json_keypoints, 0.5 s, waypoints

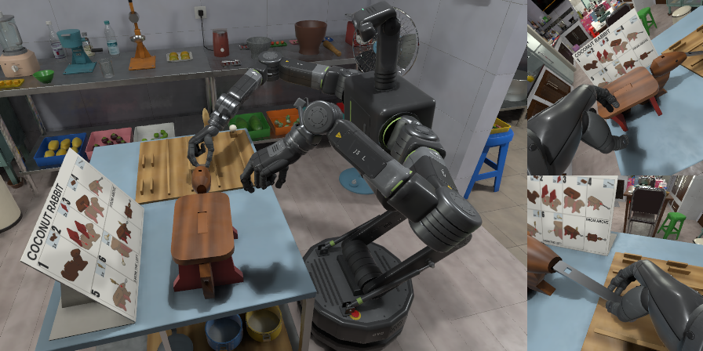R 618 -85 100, 3 55 -84, 100 -3 1, 14, tips 14 31 124, 23 61 125, 5 61 125, -10 43 56, -22 42 50. L 469 278 258, 7 -12 -99, -100 0 -7, 52, tips 15 -13 124, 24 -81 125, 7 -80 125, -10 -40 66, -22 -40 59. Base. Camera 593 939 772, -15 -80 -59, -98 19 -1
{"right": {"points": [614.7, -150.8, 199.8, 601.2, -84.4, 99.3, 635.6, -85.6, 99.8], "thumb": [14.2, 31.4, 124.2], "index": [23.5, 60.8, 125.2], "middle": [5.5, 60.7, 125.1], "ring": [-9.9, 42.7, 56.1], "little": [-21.9, 41.8, 50.4]}, "left": {"points": [460.3, 292.7, 377.1, 432.5, 277.9, 255.8, 504.8, 278.2, 260.8], "thumb": [15.0, -13.0, 124.5], "index": [23.6, -80.7, 125.2], "middle": [6.6, -80.2, 125.5], "ring": [-10.0, -40.3, 65.6], "little": [-21.7, -39.6, 59.1]}, "base": [0.0, 0.0, 0.000]}

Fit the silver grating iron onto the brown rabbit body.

{"right": {"points": [616.8, -93.7, 271.0, 608.7, -85.8, 151.0, 629.2, -86.5, 151.4], "thumb": [18.0, 55.4, 115.2], "index": [21.5, 48.8, 121.2], "middle": [5.5, 49.8, 121.2], "ring": [-10.0, 42.9, 56.1], "little": [-21.5, 41.8, 50.3]}, "left": {"points": [460.5, 293.1, 377.0, 432.8, 278.4, 255.7, 504.5, 278.6, 260.7], "thumb": [14.9, -13.8, 124.4], "middle": [6.6, -79.6, 125.4], "ring": [-10.1, -40.3, 65.6], "little": [-21.4, -39.5, 58.8]}, "base": [0.1, 0.0, 0.000]}
